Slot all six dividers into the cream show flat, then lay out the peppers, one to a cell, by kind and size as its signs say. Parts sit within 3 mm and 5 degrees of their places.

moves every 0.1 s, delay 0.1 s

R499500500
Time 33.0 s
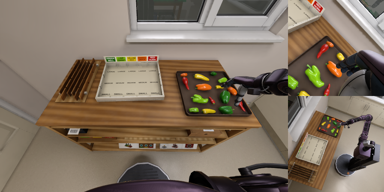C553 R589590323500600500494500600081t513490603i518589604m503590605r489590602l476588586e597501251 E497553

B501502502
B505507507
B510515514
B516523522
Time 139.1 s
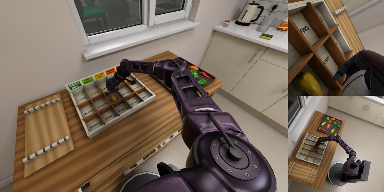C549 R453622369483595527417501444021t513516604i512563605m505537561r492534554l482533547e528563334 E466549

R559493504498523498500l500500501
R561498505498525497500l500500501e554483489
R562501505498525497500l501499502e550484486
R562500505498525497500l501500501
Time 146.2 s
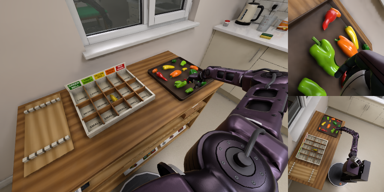C549 R579628388515599508454500589030t512510604i512569605m505537562r492534555l482533550e589555306 E466549

hold
hold
R497501499498500498500t500504500i500497500
R495503499495500497500t501508500i501492500m500500499r500500498l500500499
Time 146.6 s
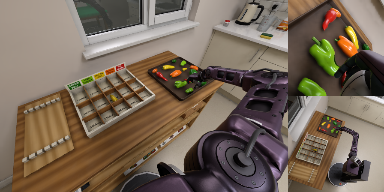C549 R579628388515599508454500589030t512510604i512569605m505537562r492534555l482533550e589555306 E466549

R494506500493501496500t500503500i500497500m500500501r500500499l500499500
R494510500492501496500t500499500i500501500r500500501l500500501
R496514500494501497500i500503500m500500501r500500501l500500501
R498517499
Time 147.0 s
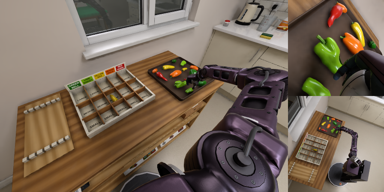C549 R578631388519598499455510589023t513514604i513564605m505536563r492534555l482533550e586555310 E466549

R499516499
R499513499
R499506499
hold
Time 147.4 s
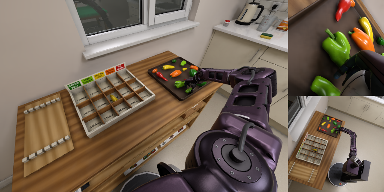C549 R578638388521598496456513589026t513513604i513566605m505536563r492534556l482533550e582557313 E466549

hold
hold
Rt500506500i500495500
hold
Ri500495500
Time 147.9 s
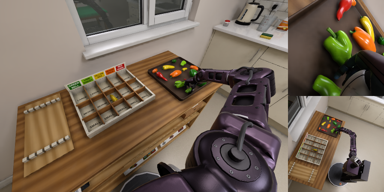C549 R578638388520598497456512589025t513513604i513565605m505536563r492534556l482533550e582557313 E466549

Rt500504500i500495500
Rt500503500i500495500
Rt500503500i500495500
Rt500501500i500498500
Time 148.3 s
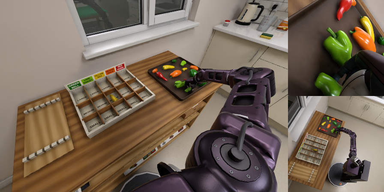C549 R578638388520598497456512589017t513519604i513559605m505536563r492534556l482533550e582557313 E466549

Rt500506499i500494499m500500498r500500499l500500499
Rt501511497i501490497m500500497r500500497l500500498
Rt501512497i501489497l501500498
R498495499t501513497i502488497m500500497l501500498
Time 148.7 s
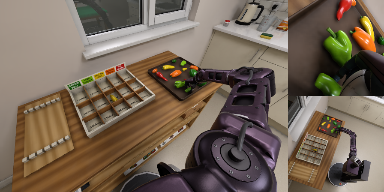C549 R578638388520598497456512589014t513520604i513557605m505537561r492534554l482533549e582557313 E466549

R498488499m500500497r500500498l501500498
R498476499r500500498
R498463498i501488497m500500497r500500498l500500498
R491459494500497500500
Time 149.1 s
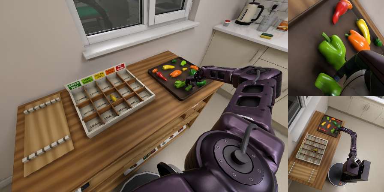C549 R578632388521598497456512589014t513521604i513557605m505537557r492534551l483533547e584556311 E466549

R479466489500492500500m500500497r500500498l500500498
R464478484501486500500
R450489479501481501500
R442497476501478501500m500501498r500501498l500501499
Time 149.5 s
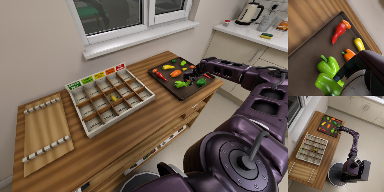C549 R567620384521598501444511582014t513521604i512557605m505537554r492533549l482533545e590553305 E466549

R439500474501477501500
R438501474501476502500
R438502474500476502500
R438502474500476502500
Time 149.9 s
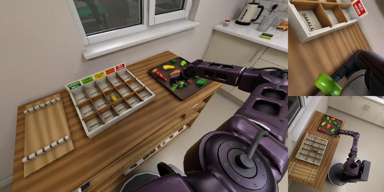C549 R540620373517598510418509556014t513521604i512557605m505538553r492534548l482534544e589553306 E466549

R439502474500476502500r500501499l500501499e486497517
R438501474500476502500e483497520
R440501475500477502500e479496523
R440501474500477502500e475497524
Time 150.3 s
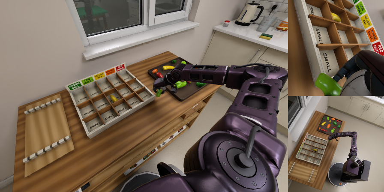C549 R518621364512598514405507530014t513521604i512557605m505538552r492535547l482535543e584553312 E466549

R440501474500476502500
R440501474500476502500
R440501475500477502500
R441500476500477502500
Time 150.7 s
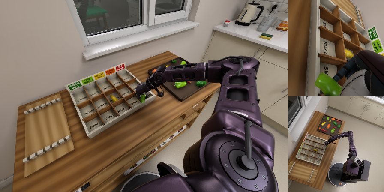C549 R494622354504598517400505497014t513521604i512557605m505538552r492535547l482535543e572553322 E466549

R440501475500477502500e453502523
R440501474499477502500e451502520
R440501474499476502500
R444500477499478502500
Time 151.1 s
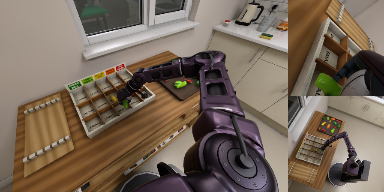C549 R469622344497599516407503465014t513521604i512557605m505538552r492535547l482535543e554553331 E466549

R450501479500481502500
R459500482500484502500
R472500487500489501500
R485499493500494501500e483500501
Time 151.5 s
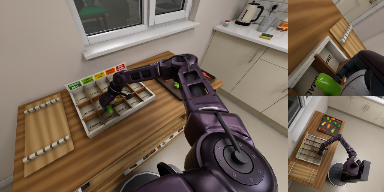C549 R450622336490599514419500442014t513521604i512557605m505538552r492535547l482535543e535558335 E466549

R494499496e494499500
Re499501500
R500500499500500500500
hold
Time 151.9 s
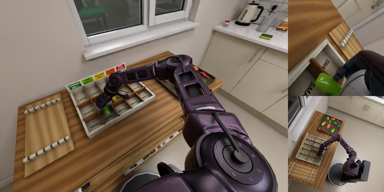C549 R447623335489598514421500439014t513521604i512557605m505538552r492535547l482535543e531558335 E466549

hold
hold
Rt500511498r499501500
R501500499
hold
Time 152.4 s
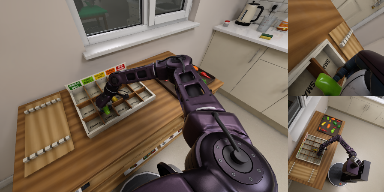C549 R447623335489599513421500439014t512520604i512557605m505538552r492536547l482535543e531559335 E466549

hold
hold
R500504499
R500509499500501500500
R500516498500502500500
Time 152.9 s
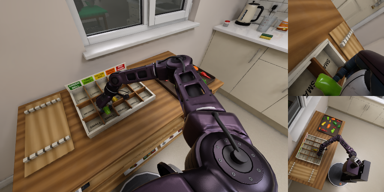C549 R448623335489599513421500439014t512520604i513557605m505538552r491536547l482535543e531559335 E466549

R500520498500503500500
R499523498500503500500
R499523499500503500500e494508499
R500519498e496506499
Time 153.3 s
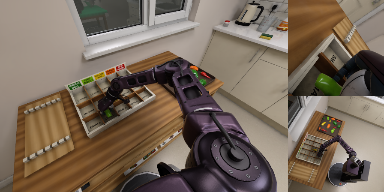C549 R448632335490599513419500442014t512520604i513557605m505538552r491536547l482535543e529564334 E466549

R500513498501502500500e498506499
R500506499
hold
hold
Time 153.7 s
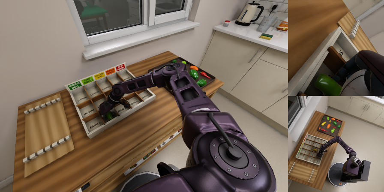C549 R448637335490598514417500444014t512520604i513557605m505538552r491536547l482535543e529566334 E466549

hold
Rt501506499i501494499
R500498499t500499500i500499500
Rt500498500i500502500
R500498499t500496500i500504500
R500497498t500495500i500507500m500499502r500500501l500500501
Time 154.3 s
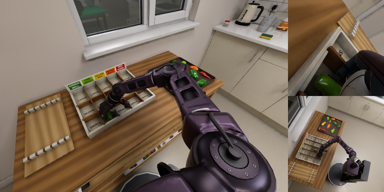C549 R448637335490598514417500444018t512518605i512559605m505538552r491536547l482535543e529566334 E466549

R499494498m500499506r500499504l501498502
R500488499i500503500m500499507r500499503l500498504
R500480499t501500500m500499506r500499505l500499503
R501471500m500500504r500500503l500500502
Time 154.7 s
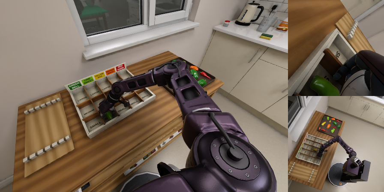C549 R448634335490598514417500444024t512514605i512565606m505536559r491535550l482533546e529564334 E466549

R505465502500502500500r500501503l501500501
R518470508501509501500m500501502r500500502l501500501e524475501
R533478516503515501500l500500501e537476498
R546489522503521501500l500500501
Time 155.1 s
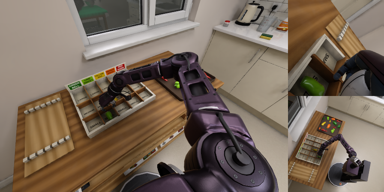C549 R453621338491598516413500451023t513514605i512565606m505537562r491535554l482533548e535556335 E466549

R552496526504524501500r500499501l500500501
R555500528504526501500l500500501
R555500528504526501500l500500501
R555500528504526501500
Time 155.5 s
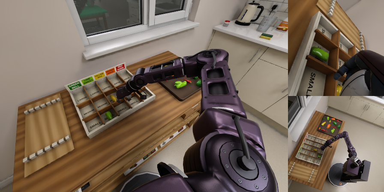C549 R474620349496597524402500482024t513514605i512565606m505537562r491534555l482533549e555551331 E466549

R555501528505526500500l501500501
R555501529505526499500
R555500529504526498500
R555500530504526498500
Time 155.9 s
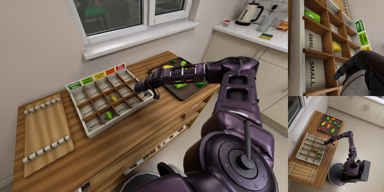C549 R497620362505595530402500519024t513514605i512565606m505537562r491534555l482533550e572553322 E466549

R554501529504526498500
R555501530505526498500
R554500529504525497500
R554500530504526497500
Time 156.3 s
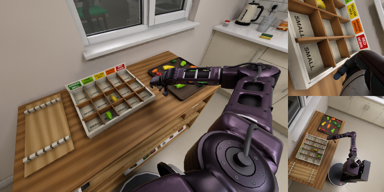C549 R520620374519593531415500553024t513514605i512565606m505537562r491534555l482533550e582554314 E466549

R554500530504526496500
R554500530503526496500
R554500530503525496500
R549500528503524496500
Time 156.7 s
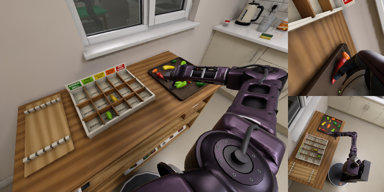C549 R543621386533591525440500580024t513514605i512565606m505537562r491534555l482533550e585554311 E466549

R544501525502521496500e493498508
R532500518501516497500
R519499512501510498500
R508499505501505499500
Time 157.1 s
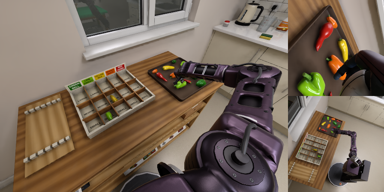C549 R560622395542589516463501593024t513514605i512565606m505537562r491534555l482533550e582555313 E466549

hold
hold
R499500499
hold
R500502501t500488500i500511500
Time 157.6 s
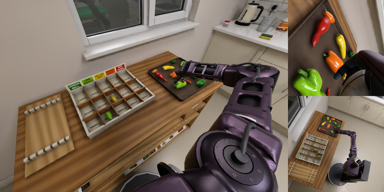C549 R561621396543589516465500594024t513514605i512565606m505537562r491534555l482533550e582555314 E466549

R501505503500499500500t500486500i500514500
R503508505
R504511507500499500500
R504514507500499500500
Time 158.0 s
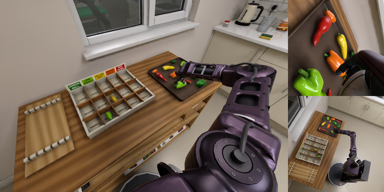C549 R562624397543589516465500594042t513502605i512577606m505537562r491534555l482533550e581555315 E466549

R503517506500498500500
R502519504
R500520502
R500519500e490505508
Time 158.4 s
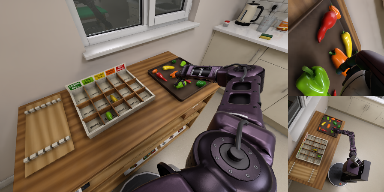C549 R564630400543589517463500593045t513500605i512578606m505537562r491534555l482533550e577558318 E466549

R499516499
R499510499
R499506498
hold
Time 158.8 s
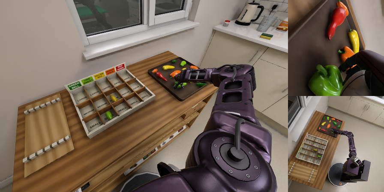C549 R564637400543589517463500593045t513500605i512578606m505537562r491534555l482533550e574559320 E466549

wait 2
Rt500504500i500496500
hold
Rt500504500i500496500
Rt500504500i500496500
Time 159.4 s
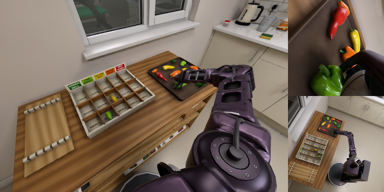C549 R564637400543589517463500593039t513504605i512575606m505537562r491534555l482533550e574559320 E466549

Rt500504500i500496500
Ri500496500
Rt500503500i500496500
Rt500503500i500496500
Rt500504500i500496500
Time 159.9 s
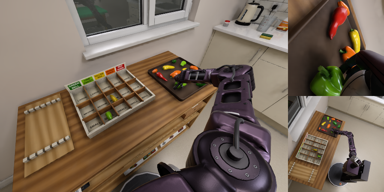C549 R564637400543589517463500593033t513508605i512570606m505537562r491534555l482533550e574559320 E466549

Rt500504500i500495500
Rt500504500i500498500
Rt500502500i500497500
Rt501507499i501492499m500500498r500500499l500500499
Rt501511499i502488498m500500497r500500497l500500498
R500495499t501512499
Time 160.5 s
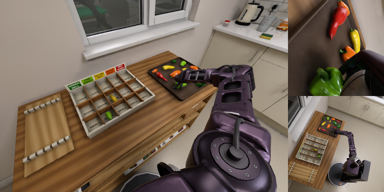C549 R564637400543589517463500593028t513511605i512566606m505537562r491534555l482533550e574559320 E466549

R500488499t501513498i501487498m500500497l501500498
R499477499r500500498l501501498
R498465499m500500497r500500498
R494462499500496500500r500500498l500500498
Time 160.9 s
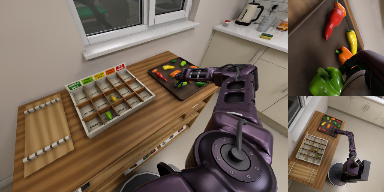C549 R564633400543589517463500593026t513512604i513565605m505537558r492534552l482533547e576557319 E466549

R485466500500490500500
R474478501500482500500m500500498r500500498l500500498
R464488503500474500500
R457496503500469500500
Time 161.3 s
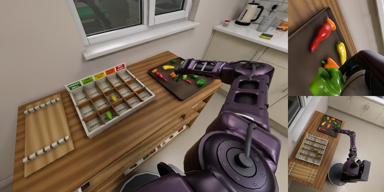C549 R558620401540589522451500587026t513513604i513565605m506537556r492534550l482533545e579554316 E466549

R454499504500467500500m500500498r500501498l500501499
R454500504500467500500
R456500504501468499500
R458501503501469500500
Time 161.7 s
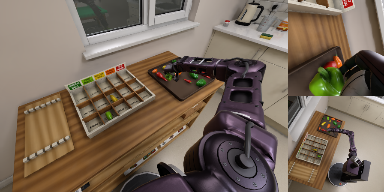C549 R538619404524589538415500553026t513513604i513565605m506537553r492534548l482535543e573554321 E466549

R461501502500472500500
R468500502500477500500
R478499501501483500500
R488499499501490501500
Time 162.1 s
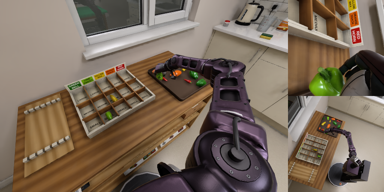C549 R524620406511589544403501522026t513513604i513565605m506537553r492535548l482535543e566558325 E466549

R495499498
hold
hold
Rt499512498m500501499r500501499
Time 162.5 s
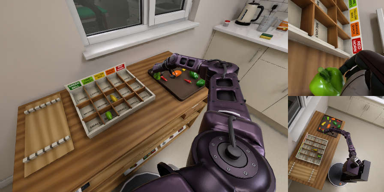C549 R521620406506589546401500514026t513513604i513565605m506537553r492535548l482535543e564560326 E466549

hold
B499499505
B498496515
B497492527
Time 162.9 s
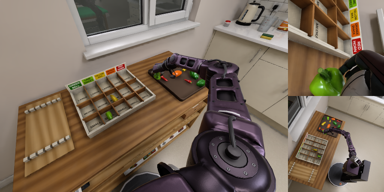C549 R521620406506589546401500514026t512513604i513565605m506538552r492535547l482535543e565560325 E466549

B496488538
B495485548
B494482558
B493480566
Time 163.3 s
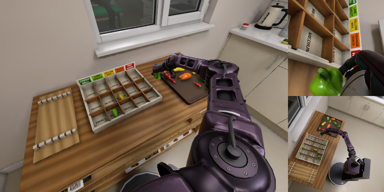C549 R521620406506589546401500514026t512513604i513565605m506538552r492535547l482535543e566560324 E466549

B493478573
B492476577
B492475580
B492475582
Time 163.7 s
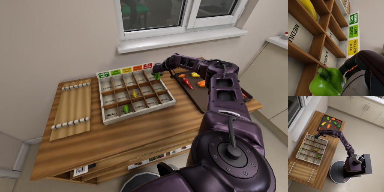C549 R521620406506589546401500514026t512513604i513565605m506538552r492535547l482535543e564560326 E466549

B492475582
Rt501512498r500501500 B492476580
B492477576
B493478571
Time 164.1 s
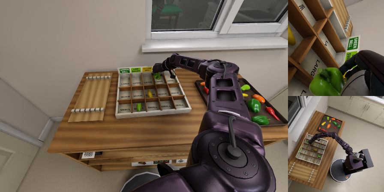C549 R521620406506589546401500514026t512513604i513565605m506538552r492536547l482535543e566560324 E466549

B494480564
B494483556
B495486546
B496489535
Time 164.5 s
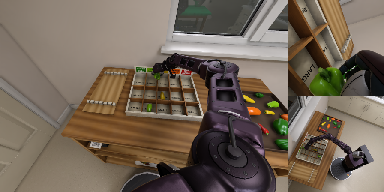C549 R521620406506589546401500514026t512513604i513565605m506538552r492536547l482535543e565560324 E466549

B497492524
B498496513
hold
hold
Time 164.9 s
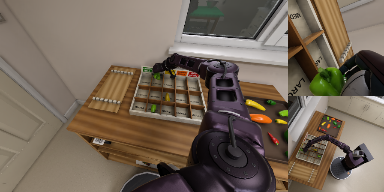C549 R521620406506589546401500514026t512513604i513565605m506538552r492536547l482535543e564560325 E466549

hold
hold
hold
R501503498500501500500
R502507497
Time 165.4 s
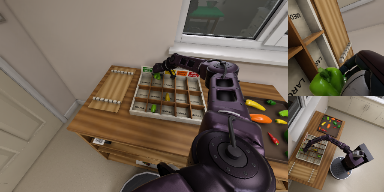C549 R521620406506589546401500514026t512513604i513565605m506538552r492536547l482535543e564560326 E466549

R504513496500502500500
R505518496500503500500
R504521496
R501520498
